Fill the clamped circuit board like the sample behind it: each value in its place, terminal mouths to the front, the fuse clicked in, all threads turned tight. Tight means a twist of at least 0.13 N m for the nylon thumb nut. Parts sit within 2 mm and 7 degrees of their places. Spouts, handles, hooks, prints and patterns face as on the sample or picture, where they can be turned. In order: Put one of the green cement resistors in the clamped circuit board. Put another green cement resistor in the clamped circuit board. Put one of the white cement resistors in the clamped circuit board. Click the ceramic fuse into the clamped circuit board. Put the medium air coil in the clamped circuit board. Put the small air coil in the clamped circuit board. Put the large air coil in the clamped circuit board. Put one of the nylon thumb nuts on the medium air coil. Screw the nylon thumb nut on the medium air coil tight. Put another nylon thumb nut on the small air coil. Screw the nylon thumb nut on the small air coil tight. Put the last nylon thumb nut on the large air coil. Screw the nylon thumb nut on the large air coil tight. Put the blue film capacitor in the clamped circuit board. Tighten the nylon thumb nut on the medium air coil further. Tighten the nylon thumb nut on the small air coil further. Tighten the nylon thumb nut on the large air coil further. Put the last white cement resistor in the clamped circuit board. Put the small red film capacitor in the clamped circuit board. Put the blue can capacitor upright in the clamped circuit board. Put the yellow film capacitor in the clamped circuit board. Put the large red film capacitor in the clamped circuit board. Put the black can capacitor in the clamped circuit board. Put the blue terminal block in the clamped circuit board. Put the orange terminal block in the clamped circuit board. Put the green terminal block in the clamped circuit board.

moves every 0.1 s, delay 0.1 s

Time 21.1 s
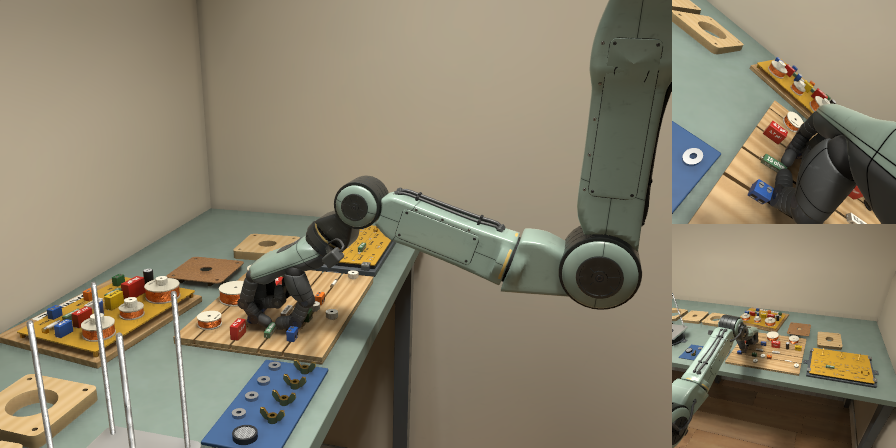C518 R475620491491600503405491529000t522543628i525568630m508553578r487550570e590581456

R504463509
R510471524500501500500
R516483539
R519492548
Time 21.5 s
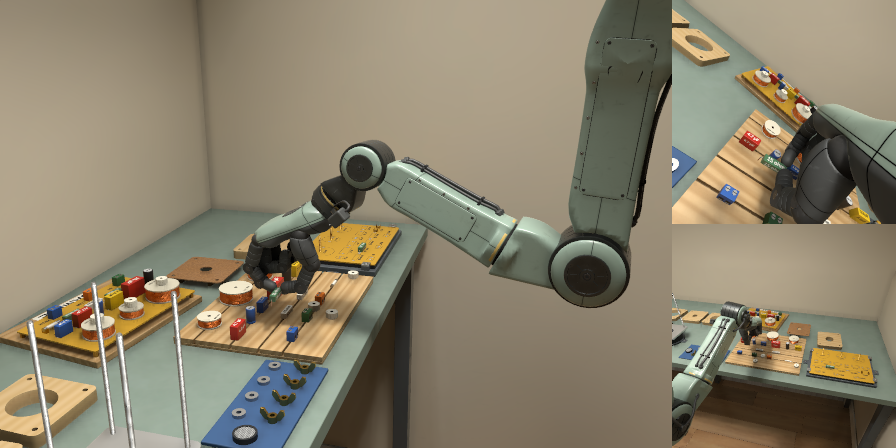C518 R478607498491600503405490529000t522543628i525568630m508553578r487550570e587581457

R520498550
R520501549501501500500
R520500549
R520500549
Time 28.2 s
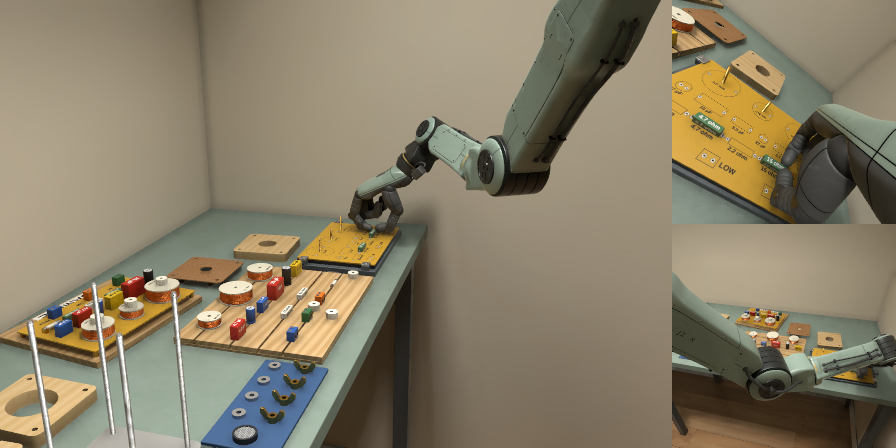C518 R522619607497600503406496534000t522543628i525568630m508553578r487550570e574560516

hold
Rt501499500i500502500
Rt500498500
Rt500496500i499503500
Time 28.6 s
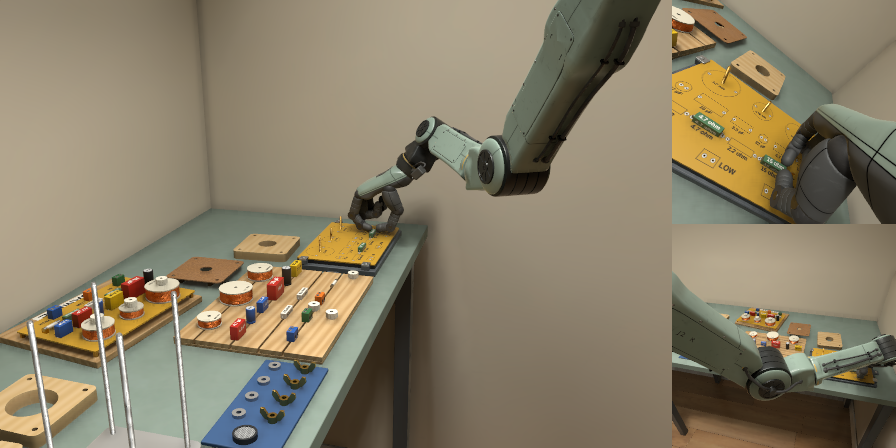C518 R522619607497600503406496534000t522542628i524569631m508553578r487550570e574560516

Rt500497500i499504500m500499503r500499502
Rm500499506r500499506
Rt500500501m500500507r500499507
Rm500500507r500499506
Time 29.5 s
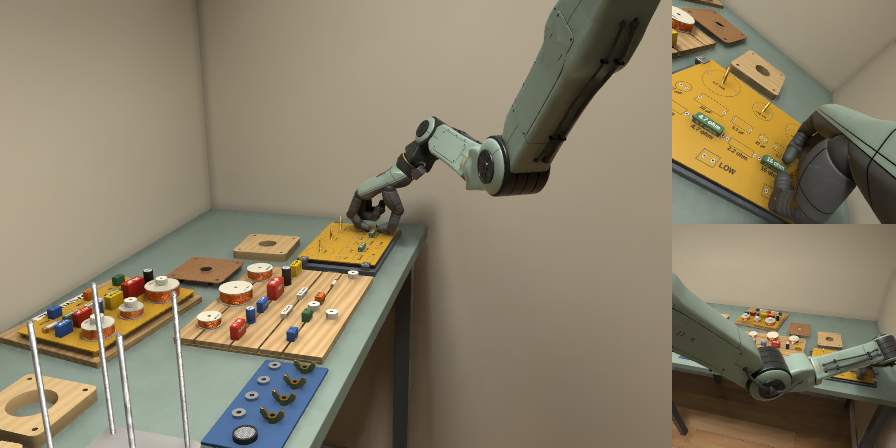C518 R522619607497600503406496534004t522539629i524574631m508552589r487549579e574560516

R500488500501500501500
R498479495500500502500m500500501
R495470488500501502500
R490473477501501502500
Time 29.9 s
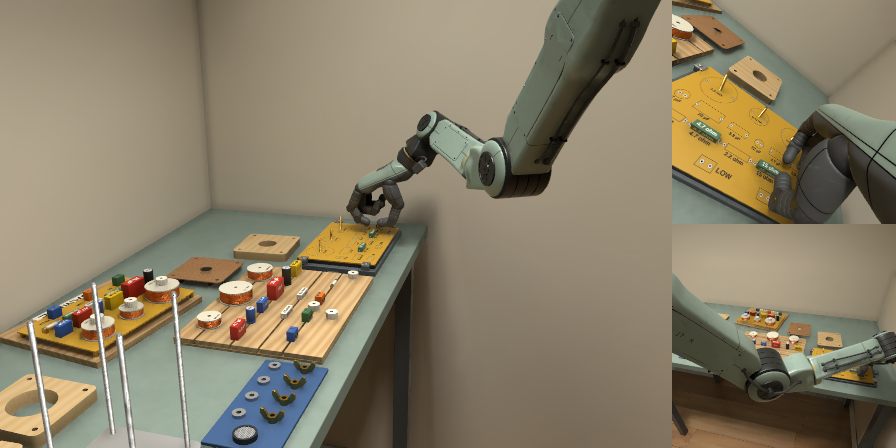C518 R522614606495600504406494534004t522539629i524574631m508552589r487549580e575561515

R483486463500501502500
R479496454500500502500
R477499452500500502500
R477501452500501503500
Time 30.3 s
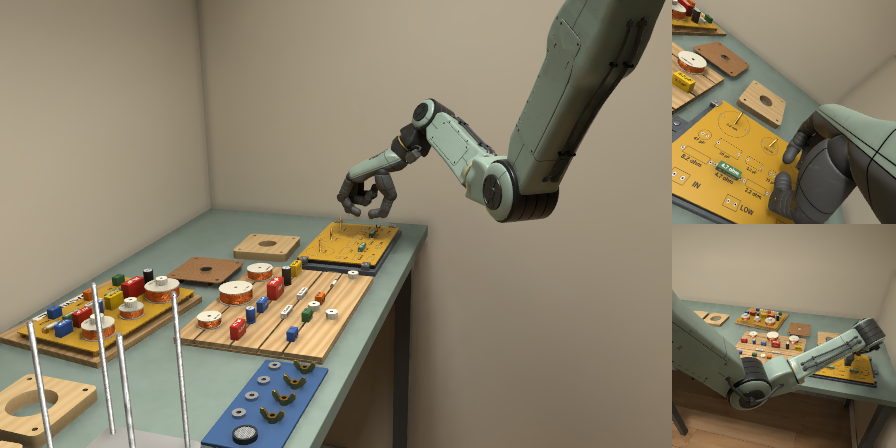C518 R515606592492600505407491535004t522539629i524574631m508552590r487549580e575569502

R478501453
R478501452500500502500
R478501452500500503500
R478501453
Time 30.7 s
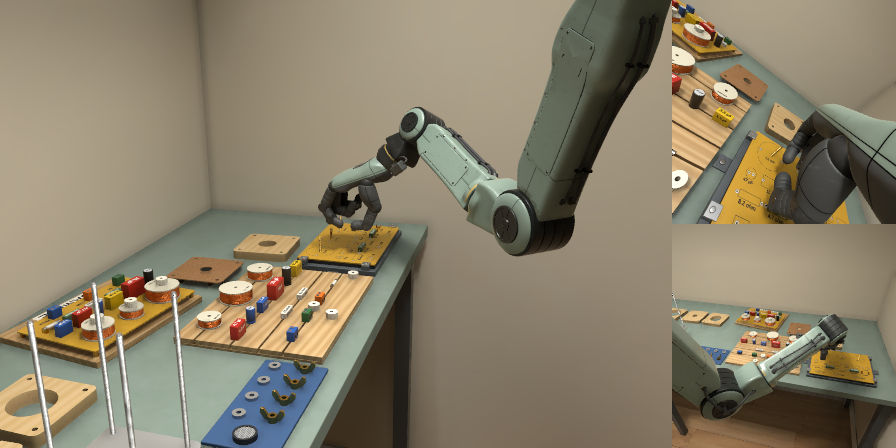C518 R504606568489599507408487536004t522539629i524574631m508552590r487549580e576577481

R478500453500501502500
R478500453500501503500
R479501453500500503500
R479501455500500502500
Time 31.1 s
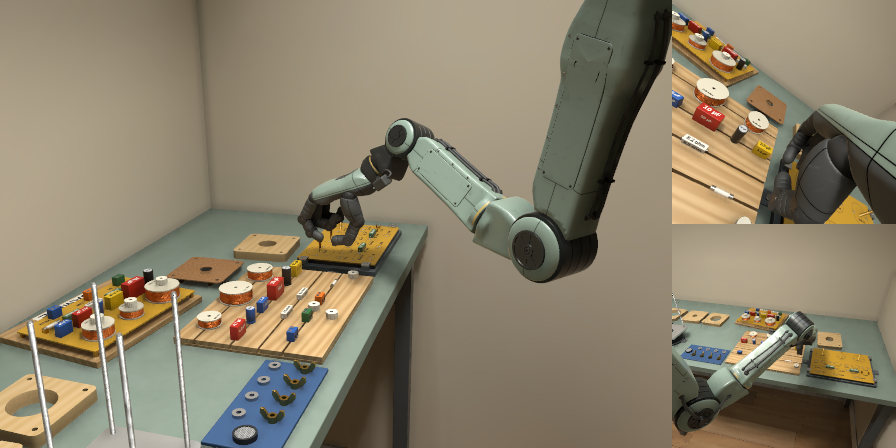C518 R494606547485599508409484538004t522539629i524574631m508552590r487549580e580580467

R481502459500500502500
R485504467500500503500
R491508478500501503500
R495508489
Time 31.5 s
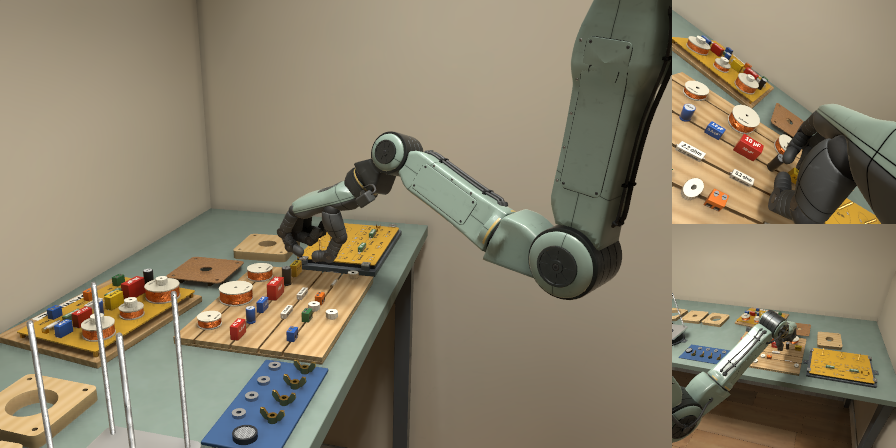C518 R487607531483598508409481538004t522539629i524574631m508552590r487549580e584581461

hold
hold
hold
R500500500
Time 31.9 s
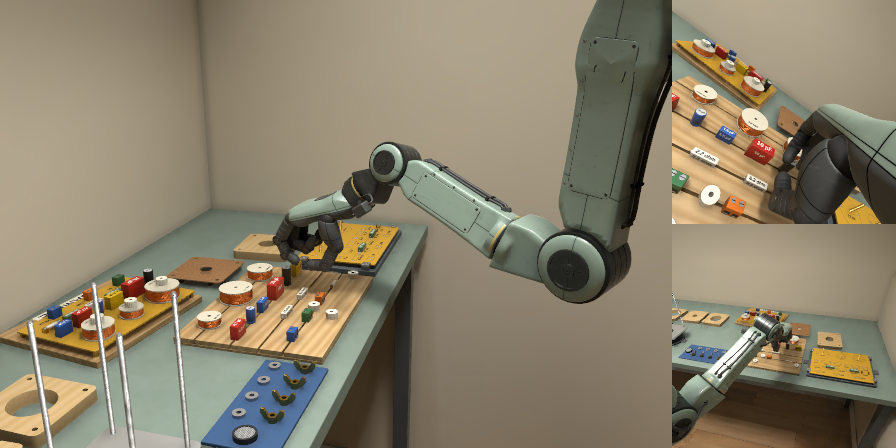C518 R486609529481598508410480539004t522539629i524574631m508552590r487549580e585581459

R500501500t500499500
R500505500
R500511500500500501500
R500516500
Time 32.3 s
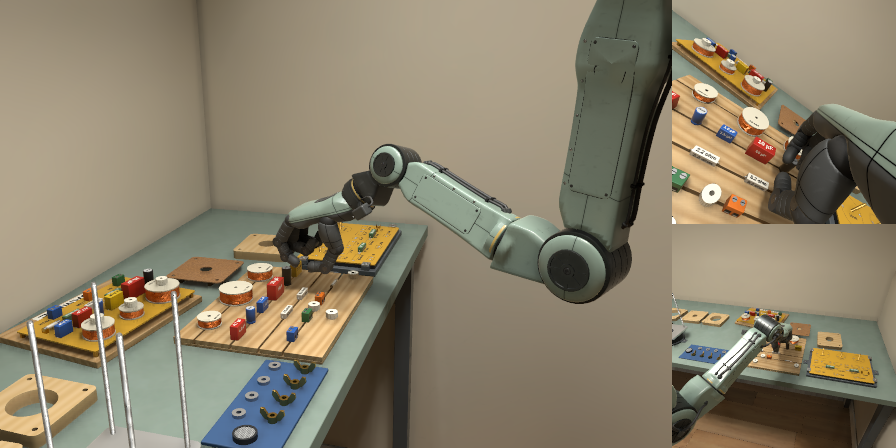C518 R485612529481598508410479538005t522538629i524574631m508552590r487549580e586581459

R501519500
R500518499
R500517499
R500512500
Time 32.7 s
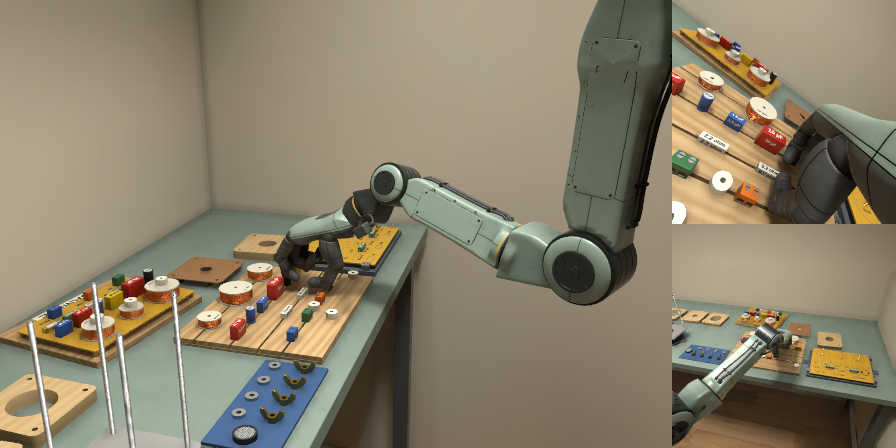C518 R485620529481598508410479538005t522538629i524574631m508552590r487549580e587581458

R500507500
R500504500
hold
hold
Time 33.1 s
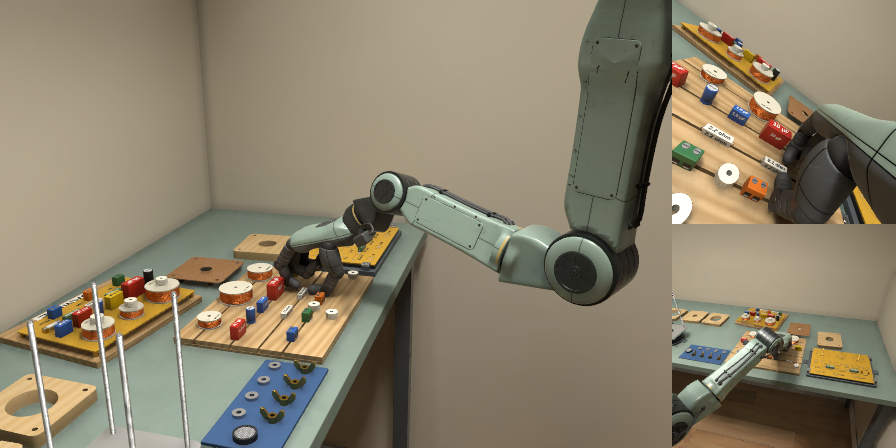C518 R486622529480598508410479539005t522539628i524574631m508552590r487549580e587581458

R500501500t500503500i500496500
Rt500505500i501495500
Ri501495500
Ri501495500
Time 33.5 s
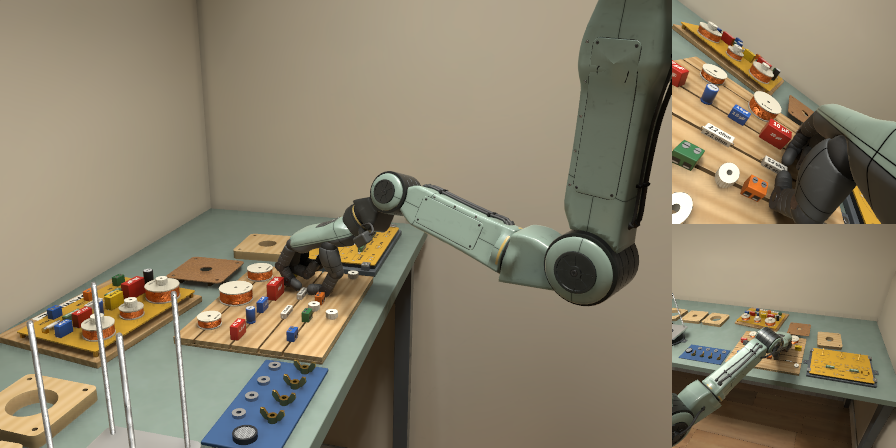C518 R486622529481598508410479539000t522543628i525569631m508552590r487549580e587581458

Rt500498500i500499499
Rt500500499i500498498m500500499r500500499
Rt500502499i500497498m500499496r500500496
Rt501503499
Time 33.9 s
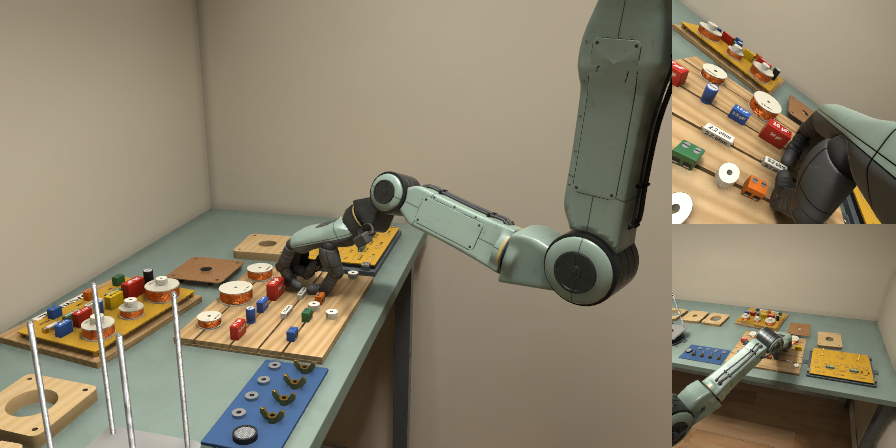C518 R486622529481598508410479539000t522542628i525568630m508552588r487549578e587581457

Rt501503499m500500496r500500496
Rt501503499m500500496r500500497
Ri500497499m500500496r500500497
Rm500500496r500501497
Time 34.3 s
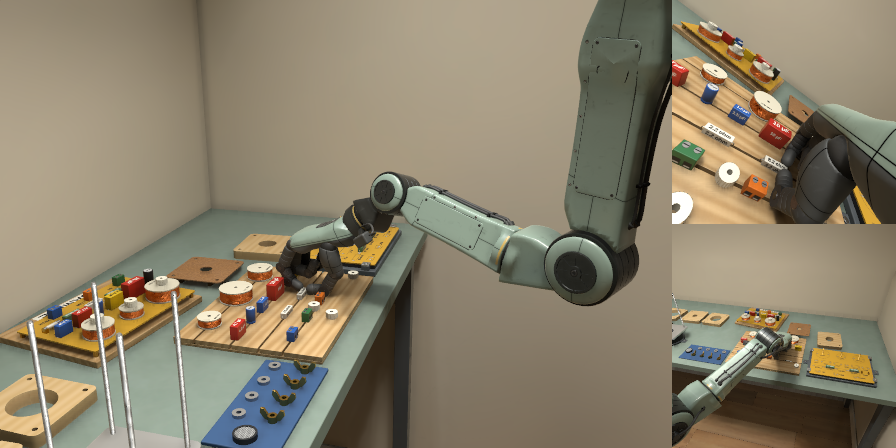C518 R486622529481598508410479539000t522543628i525568630m508552583r487549574e587581457

Rm500500497r500501497
hold
Rt500504499m500501498r500501498
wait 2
R500492500
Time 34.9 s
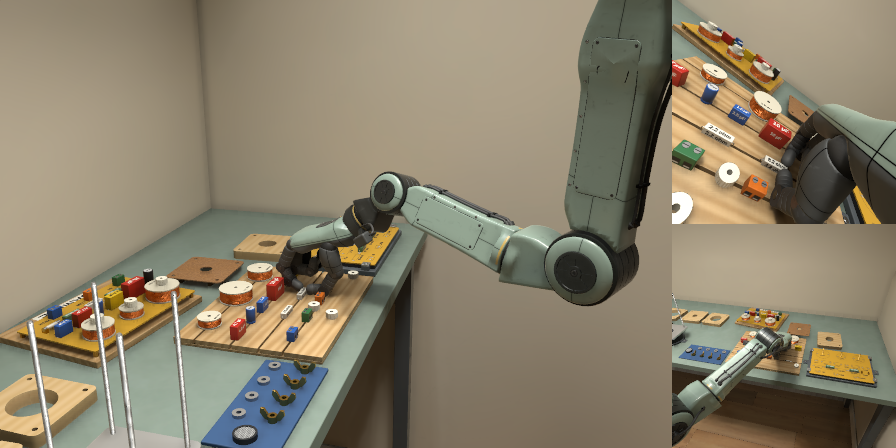C518 R486622529481598508410479539000t522543628i525568631m508553579r487550570e587581457

R500483501
R501472503
R504466507500500499500
R512472520
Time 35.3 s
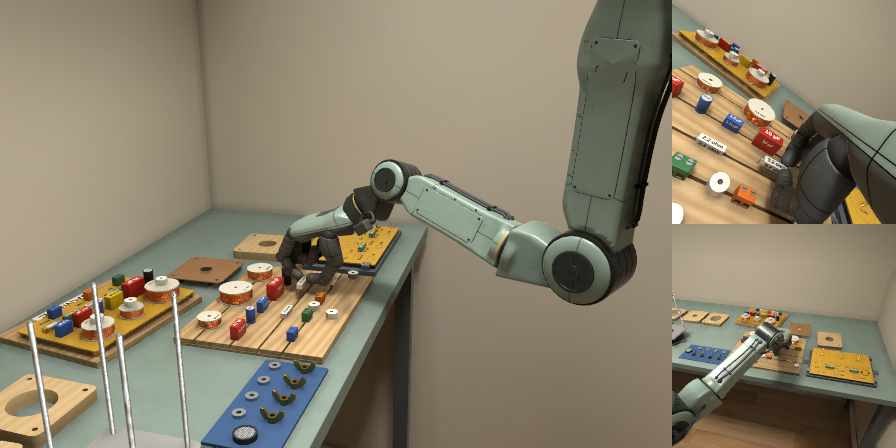C518 R486613530481598508410479539000t522543628i524568631m508553579r487550570e586581459

R520482534
R524491542
R526498544499500499500
R526500543
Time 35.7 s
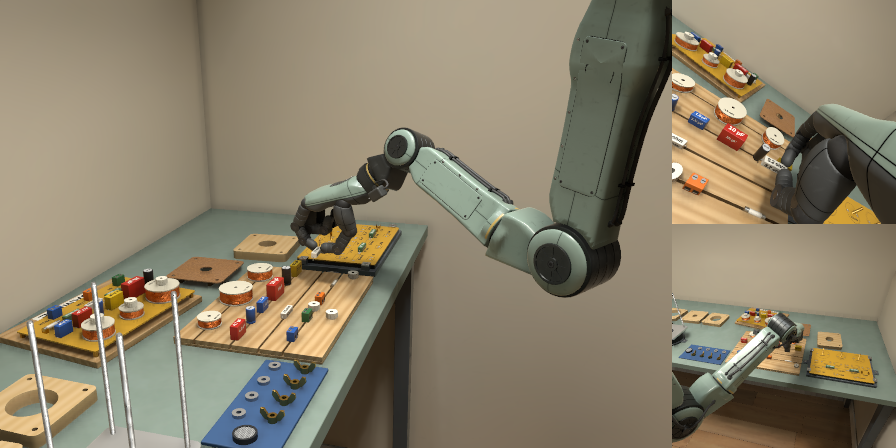C518 R495606545481598508410480538000t522543628i524568631m508553579r487550570e582580467

R526500543
R526501544
R525504542
R520514533
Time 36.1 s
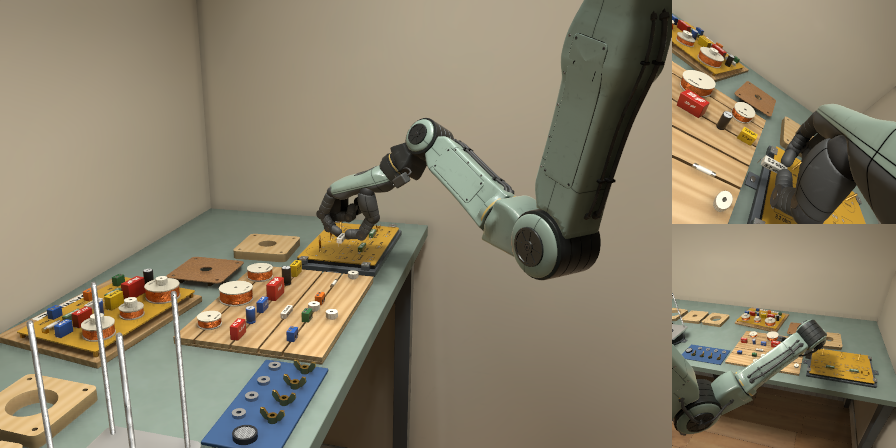C518 R507606564481598507410480538000t522543628i524568631m508553579r487550570e580578478

R513525522
R506525511500500499500
R502519503
R500510500
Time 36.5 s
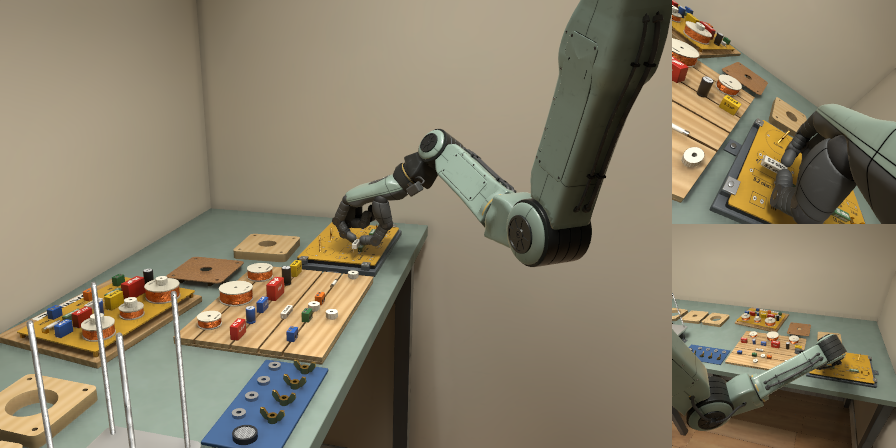C518 R512615573482598506410481538000t522543628i524568631m508553579r487550570e580577482

hold
hold
R500501499500501500500
R499502500500502500500
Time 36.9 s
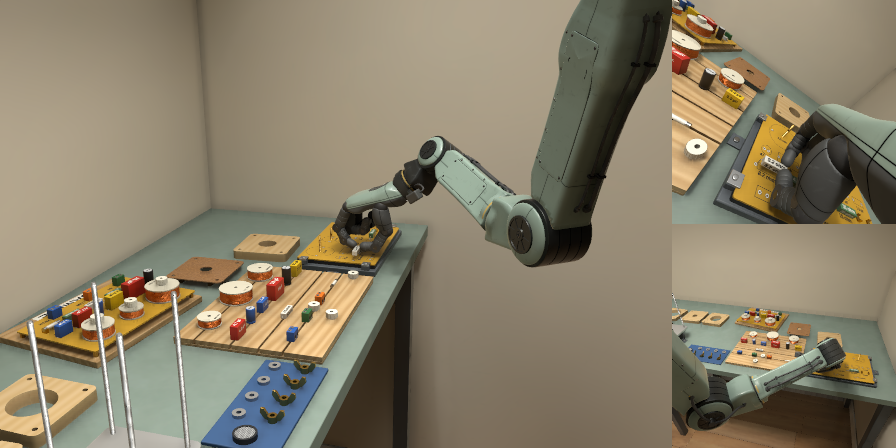C518 R512617573482598507410481539000t522543628i524568631m508553579r487550570e580578481

R499503500
R500505500
hold
hold
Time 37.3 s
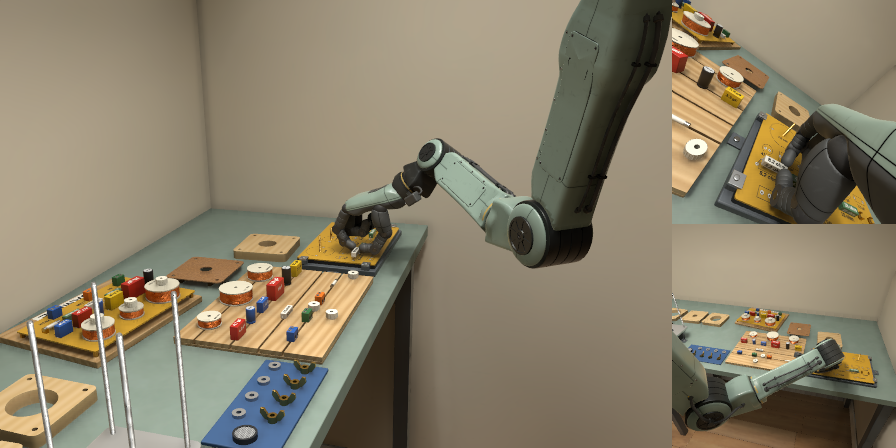C518 R511618573482598507410481540000t522543628i525568630m508553579r487550570e580578481

hold
R500499499
R500496499
R500496500
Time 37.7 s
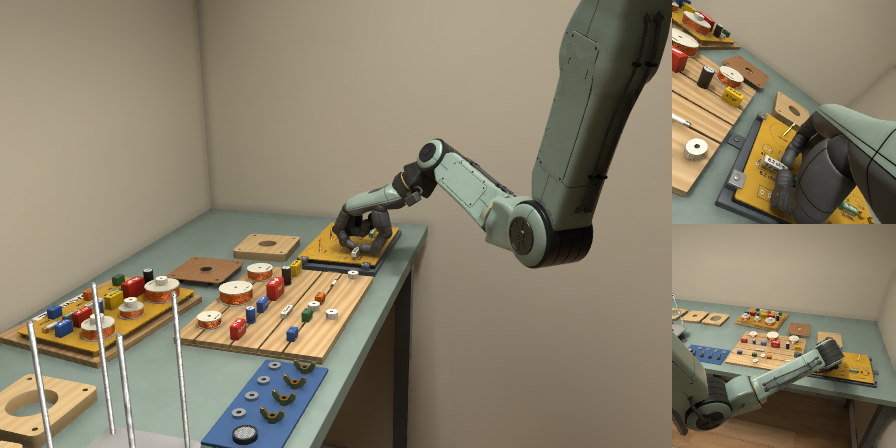C518 R511618572482598507410481540000t522543628i524568631m508553579r487550570e580578481

hold
hold
hold
R500501500501500499500
R500502500
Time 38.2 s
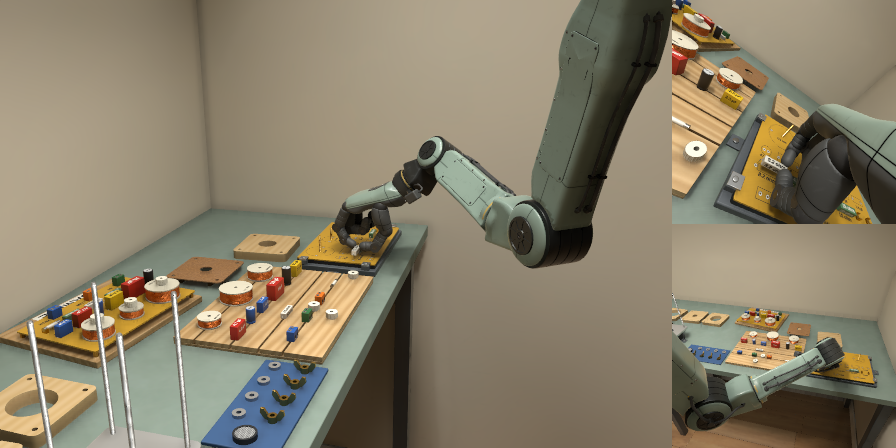C518 R511617572482598507410481540000t522543628i524568631m508553579r487550570e580578481

R500503499
R500505499
hold
R500501500
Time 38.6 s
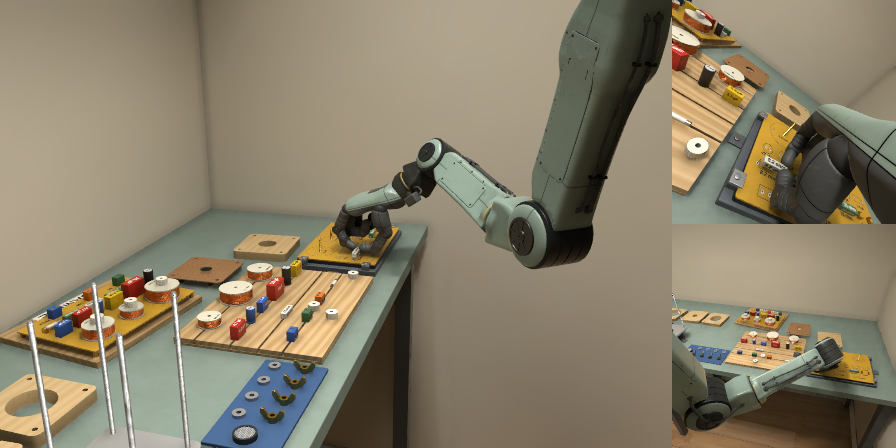C518 R512619572483598508410482540000t522543628i524568631m508553579r487550570e580578480

hold
hold
R500501500
R500502500
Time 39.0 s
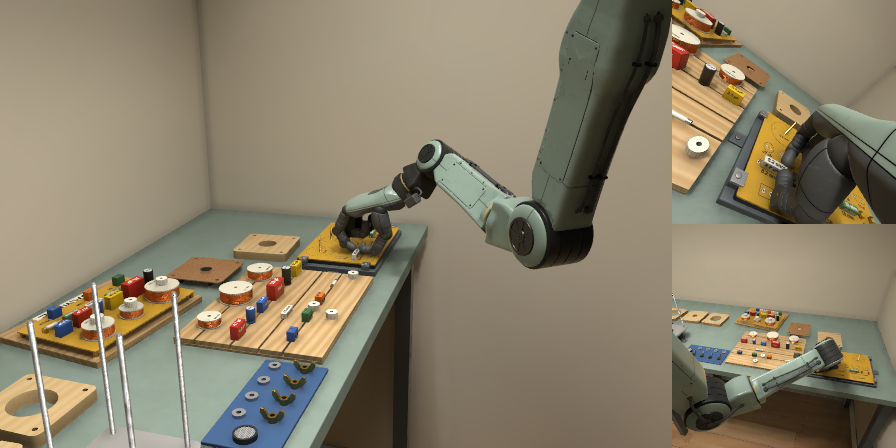C518 R512619572483598508410481540000t522543628i524568631m508553579r487550570e580578480

hold
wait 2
Rt500502499i500498499
Rt500499500i500499500
Ri500501500
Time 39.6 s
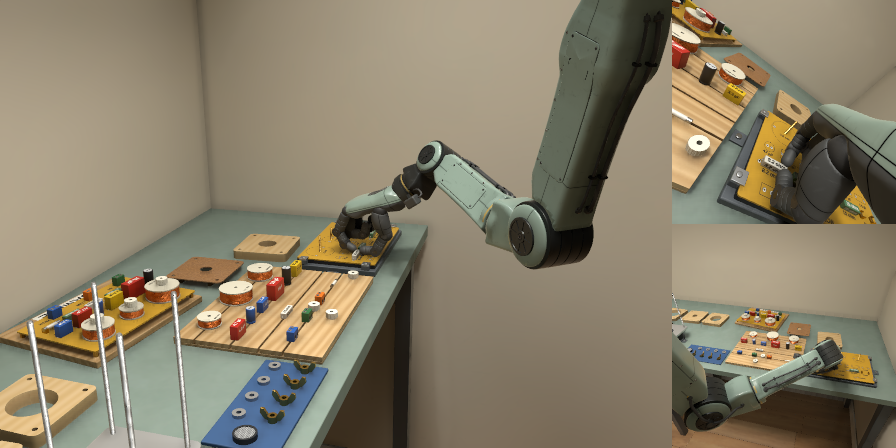C518 R512619572483598508410481540000t522543628i524568631m508553579r487550570e580578480

Rt500499500
Rt500499500i500502500
hold
Rt500496500i499504500
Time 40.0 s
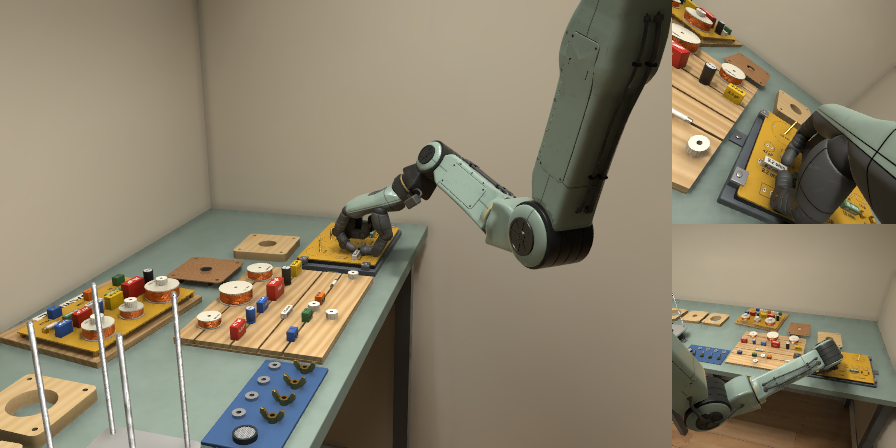C518 R512619572483598508410481540001t522541628i524570631m508553579r487550570e580578480

Rt500497500i499504500m500500503r500499503
Rt500499500m500500507r500499506
Rm500500507r500499507
Rm500500505r500499505
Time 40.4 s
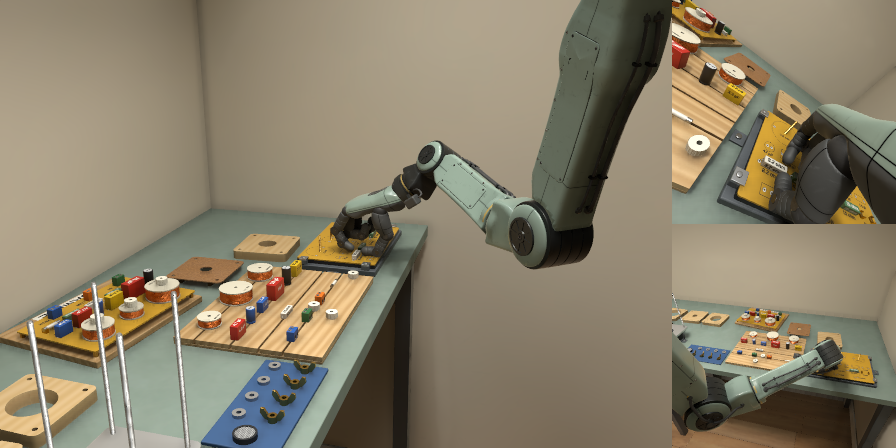C518 R512619572483598508410481540004t522539628i524574631m508552585r487549575e580578480

Rm499500503r500499503
Rm499500503r500499502
Rr500500502
Rm500500502
R500496500500500499500
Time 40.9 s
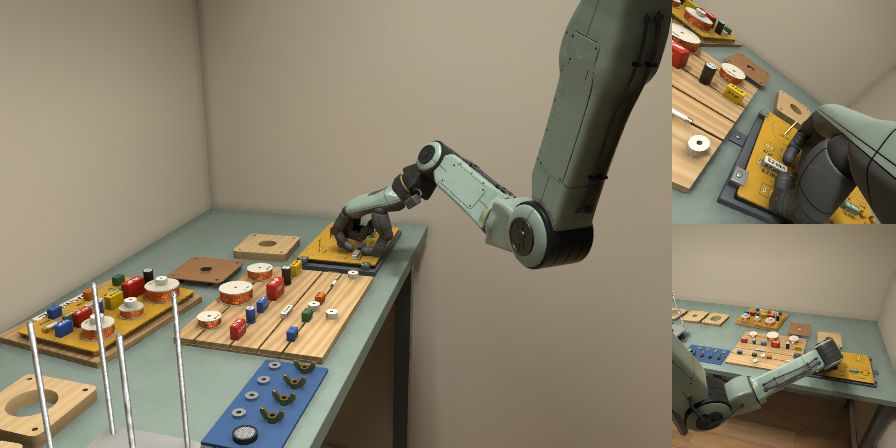C518 R512619572483598508410481540004t522539628i524574631m508552589r487548579e580578480

R500488500499499498500
R498479497499498498500
R496471491499498497500
R492473479499498497500
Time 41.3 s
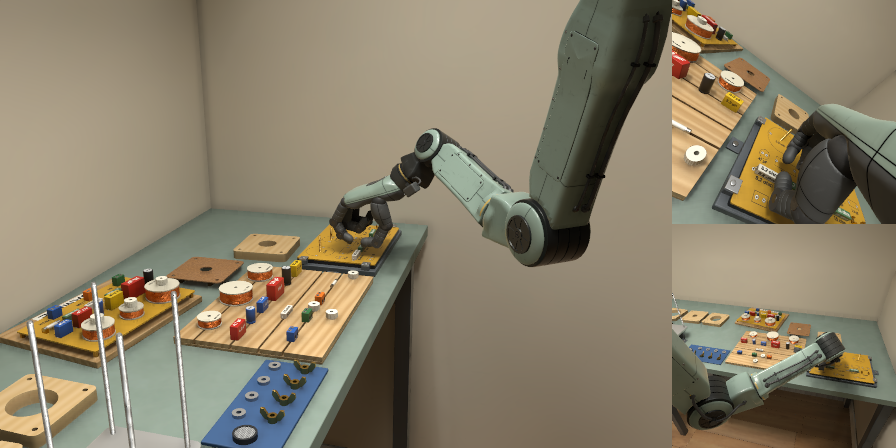C518 R511613571486599507409484538004t522539628i524574631m508552589r487549579e579577482

R486483465498498497500
R483494455498498497500
R482499452
R483501455499498498500
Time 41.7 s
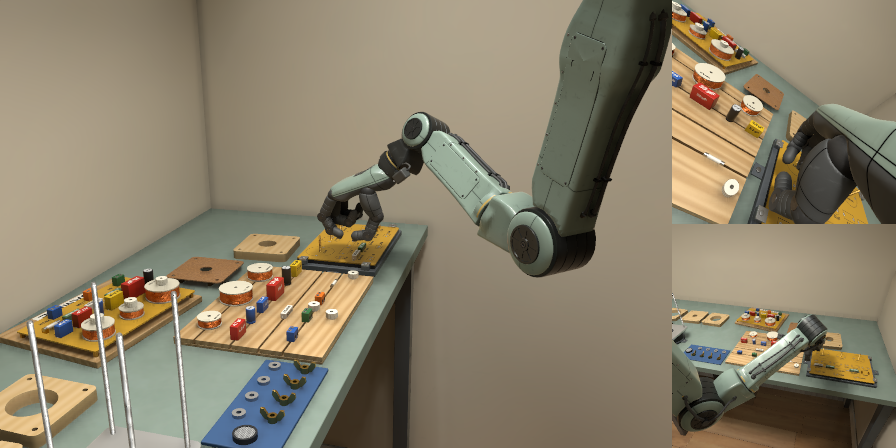C518 R505606555490599505407489536004t522539628i524574631m508552589r487549579e579579476

R485503459498498497500
R488506468498498497500
R492510481498498498500
R496509491498498499500
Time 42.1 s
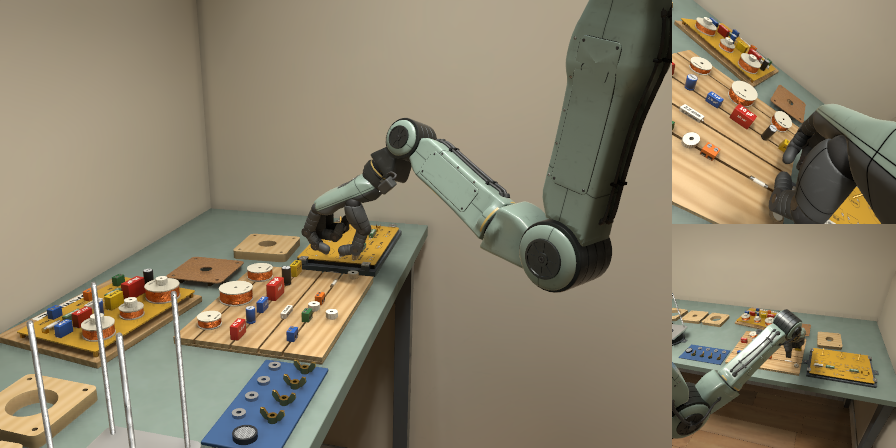C518 R499609538495600503406494534004t522539628i524574631m508552589r487549579e581580466

hold
hold
R500500500500500500500
hold
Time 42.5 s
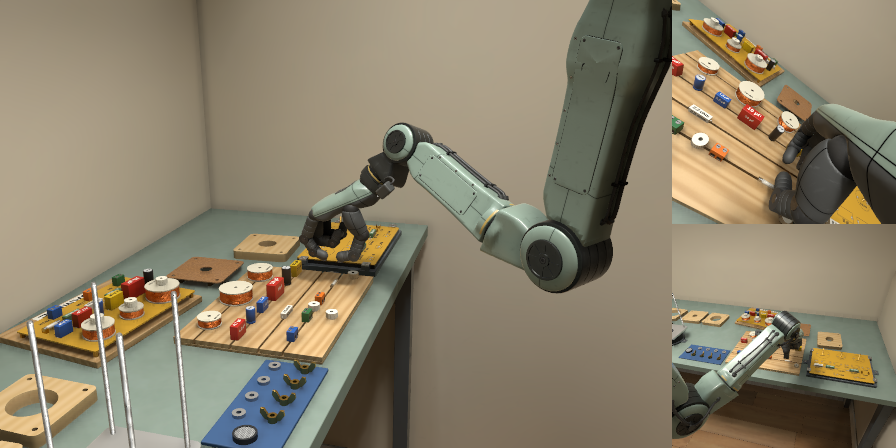C518 R499610537495600502406495533004t522539628i524574631m508552589r487549579e581580466

hold
R501505501
R501511502
R501516502
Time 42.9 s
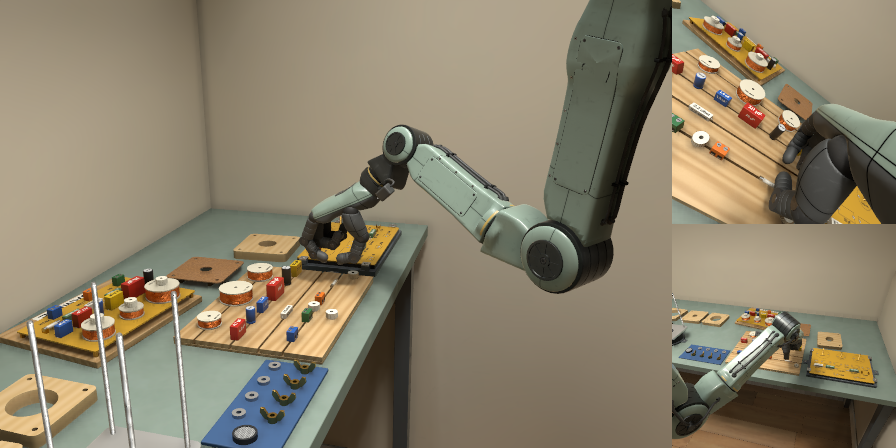C518 R499613538495600502406495533004t522539628i524574631m508552589r487549579e582580465

R501518501
R500518501
R500516500
R500512500
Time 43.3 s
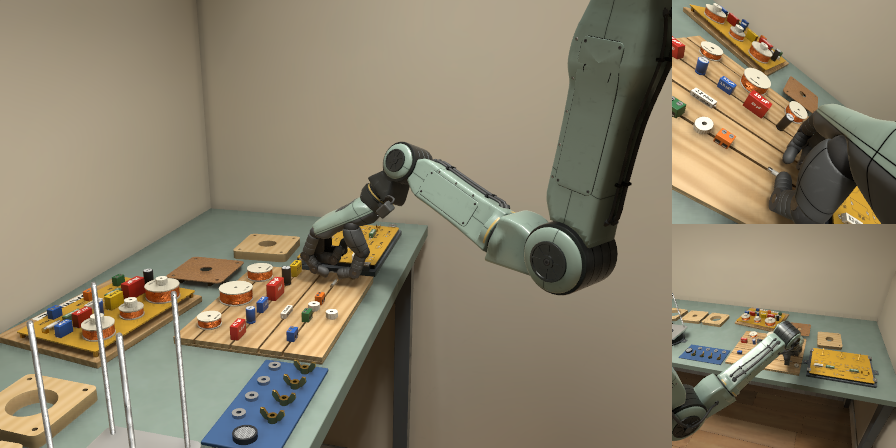C518 R499620538495600502406495533004t522539628i524574631m508552589r487549579e582581465

R500508500
R500504500
hold
hold
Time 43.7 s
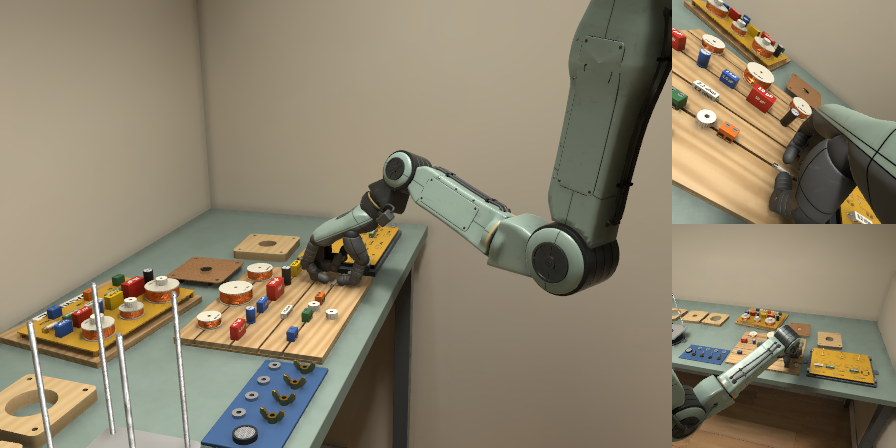C518 R499622538495600502406495533004t522539628i524574631m508552589r487549579e583581464

Rt501503500i501496500
Rt501504500i501495500
Ri500495500
Rt500503500i500495500
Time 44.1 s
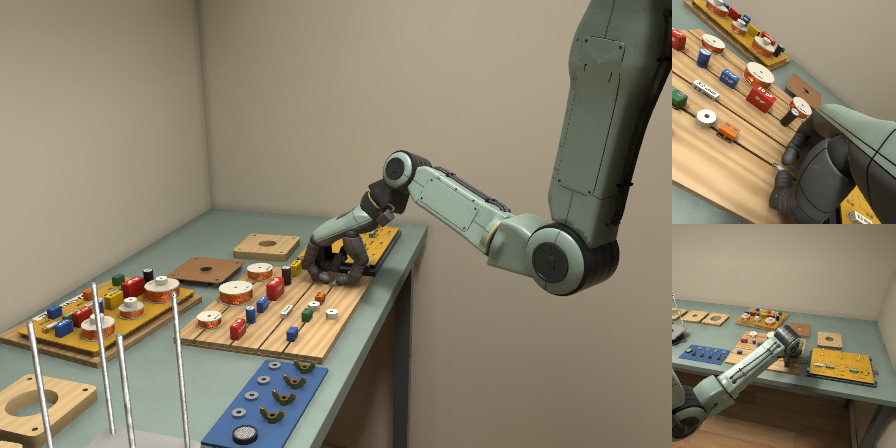C518 R499622538495600502406495533000t522542628i525570631m508552589r487549579e583581464

Rt500503500i501495500
Ri501495500
Rt500503500i501496500
Rt500499500i499500500
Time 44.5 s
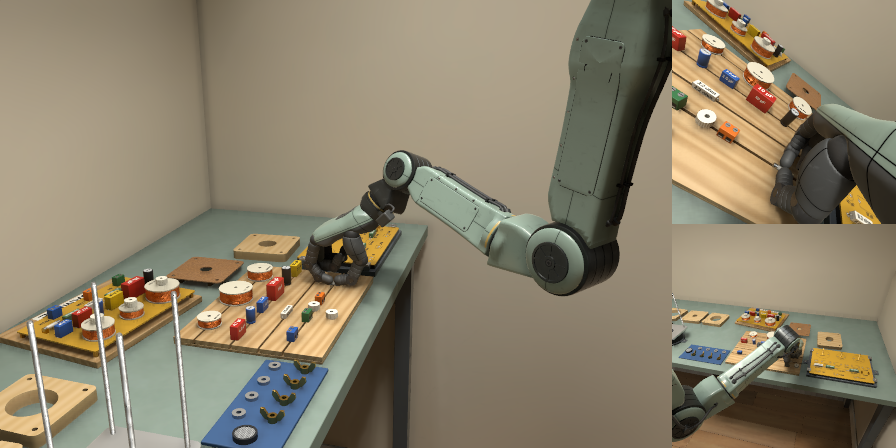C518 R499622538495600502406495533000t523545629i525565631m508552589r487549579e583581464

Rt500502498i500498498m500500498r500500498
Rt500503498i500497498m500500496r500500496
hold
Rm500500496r500500496
